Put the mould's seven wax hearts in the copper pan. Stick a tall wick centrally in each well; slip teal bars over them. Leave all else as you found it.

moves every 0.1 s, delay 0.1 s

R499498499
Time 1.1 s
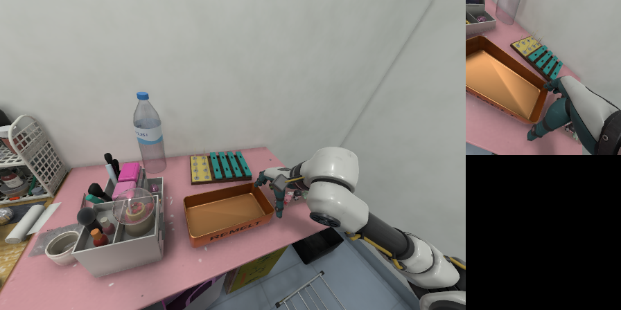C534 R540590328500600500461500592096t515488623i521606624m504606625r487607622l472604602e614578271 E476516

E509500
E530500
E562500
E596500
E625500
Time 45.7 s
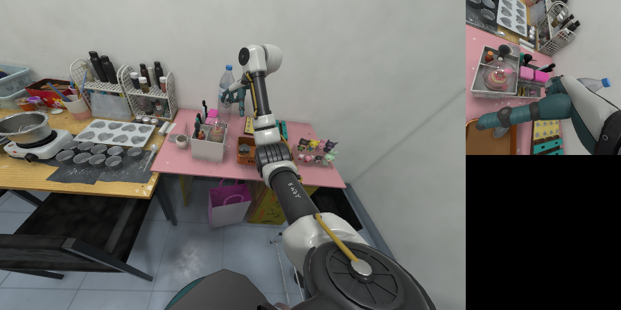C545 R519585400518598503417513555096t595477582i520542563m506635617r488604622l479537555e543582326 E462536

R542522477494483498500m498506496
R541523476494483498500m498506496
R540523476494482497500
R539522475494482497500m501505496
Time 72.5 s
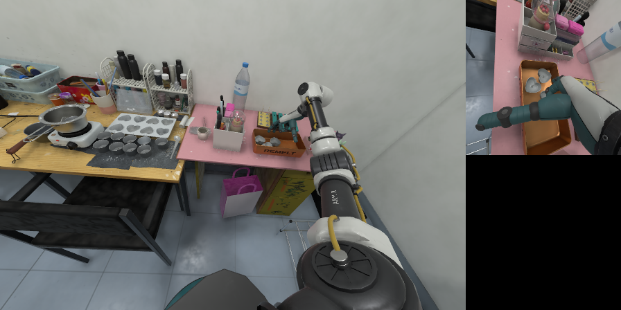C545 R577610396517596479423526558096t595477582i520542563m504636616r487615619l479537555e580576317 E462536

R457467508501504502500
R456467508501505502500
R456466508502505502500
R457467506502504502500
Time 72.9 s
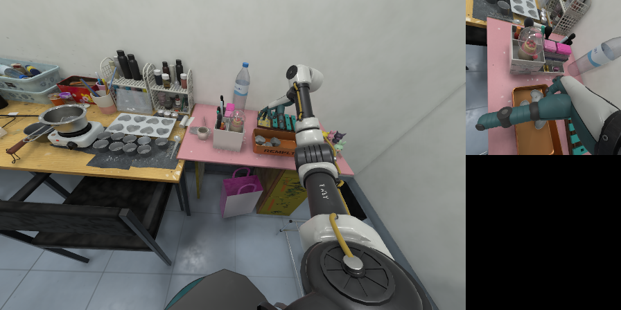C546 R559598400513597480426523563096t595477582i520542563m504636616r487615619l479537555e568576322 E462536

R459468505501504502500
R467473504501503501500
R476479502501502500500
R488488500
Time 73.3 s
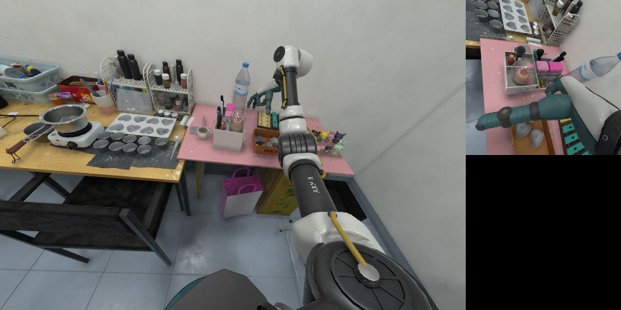C545 R545586403510598481429520567096t595477582i520542563m504636616r487615619l479537555e555572327 E462536

hold
hold
hold
hold
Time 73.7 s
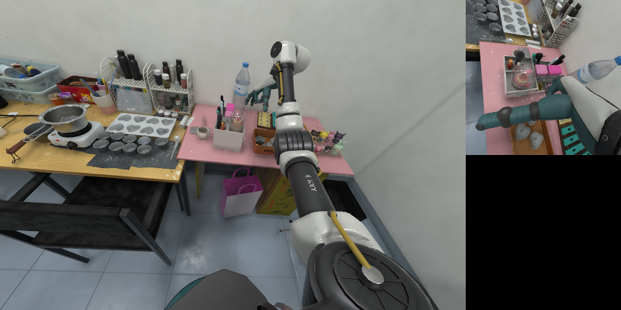C546 R542585403510598481429521567096t595477582i520542563m504636616r487615619l479537555e552570328 E462536

hold
hold
R500499498
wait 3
B502499503
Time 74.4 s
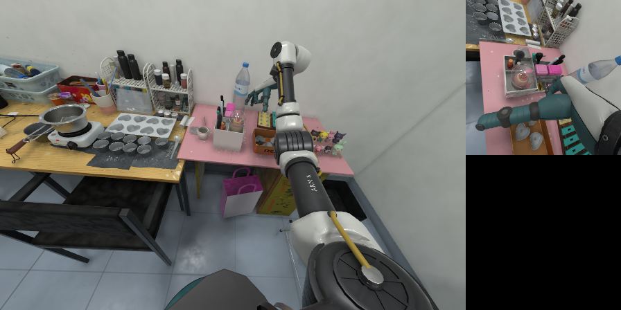C546 R542585403510598481429520567096t595477582i520542563m504636616r487615619l479537555e552570328 E462536

B510498512
B521495526
R497500501 B531493538
B537492546
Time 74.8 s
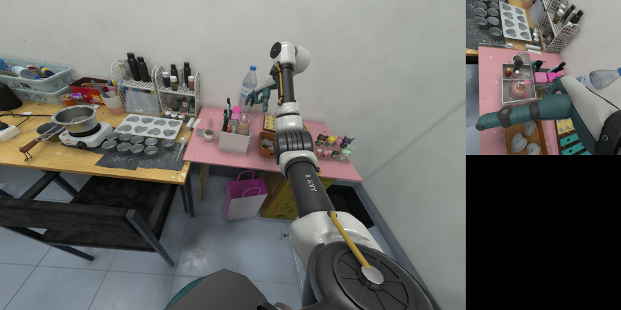C545 R542585404510598482429520567096t595477582i520542563m504636616r487615619l479537555e553571328 E462536

B540492550
B540492550
B536493545
B528494536
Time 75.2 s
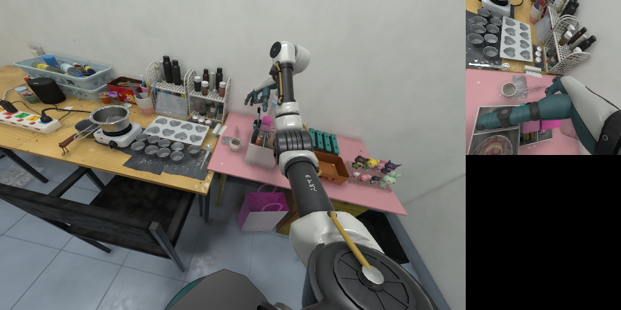C546 R542585403510598481429521567096t595477582i520542563m504636616r487615619l479537555e554570325 E462536

B519496524
B508498511
hold
hold
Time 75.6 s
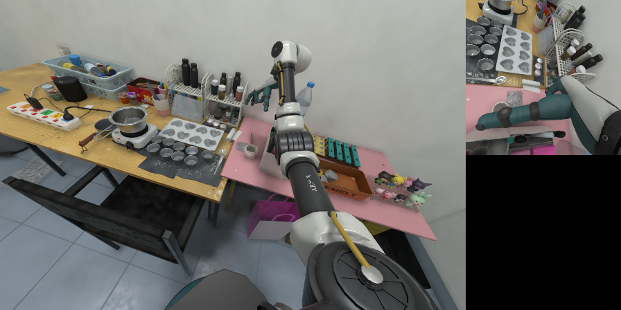C546 R543585402511598481429521567096t595477582i520542563m504636616r487615619l479537555e553570327 E462536

hold
hold
hold
hold
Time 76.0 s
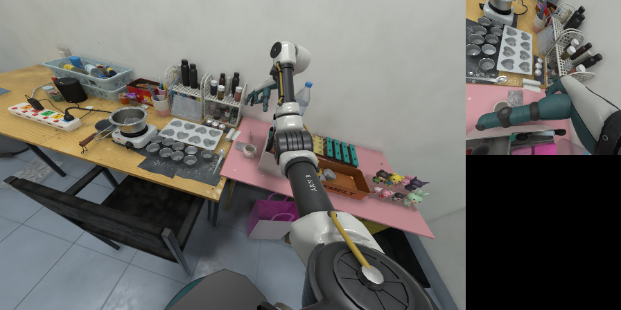C545 R542585403510598481429521567096t595477582i520542563m504636616r487615619l479537555e552570328 E462536

hold
hold
hold
hold
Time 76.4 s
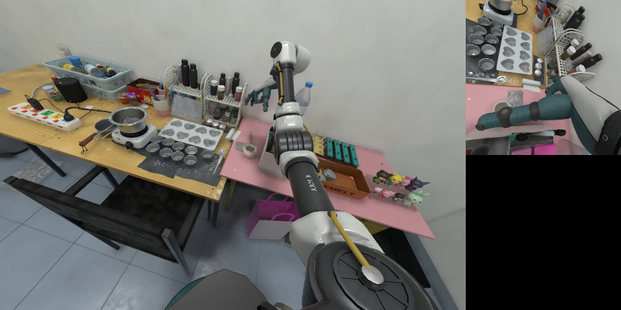C545 R542585403510598481429520567096t595477582i520542563m504636616r487615619l479537555e552570328 E462536

R491504498
R480510498500501500500
R466518498
R457522498499502499500
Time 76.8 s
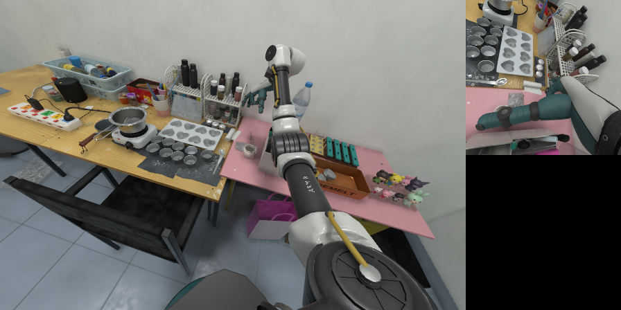C545 R538588403510598481429521568096t595477582i520542563m504636616r487615619l479537555e550572328 E462536

R451526498499502498500
R450527497499502498500
R449528496499502499500
R449528494499502499500
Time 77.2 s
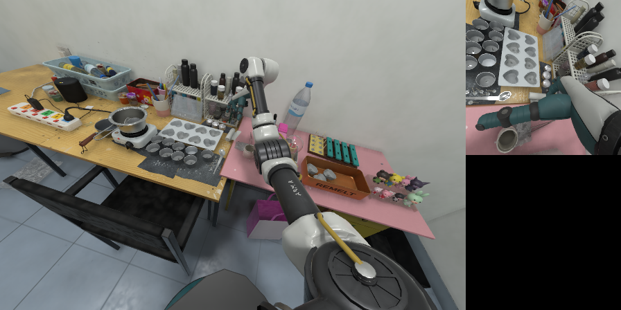C545 R518599403512597479432523569096t595477582i520542563m504636616r487615619l479537555e539579327 E462536

R450526494499502499500
R450526494499502498500
R451526495499502498500
R454527495499501499500
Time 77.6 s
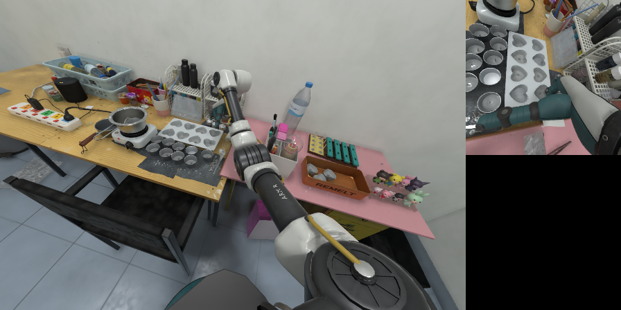C545 R498611401513596477434526571096t595477582i520542563m504636616r487615619l479537555e525584324 E462536

R465524496499501499500
R477520497
R490510498
R497503498
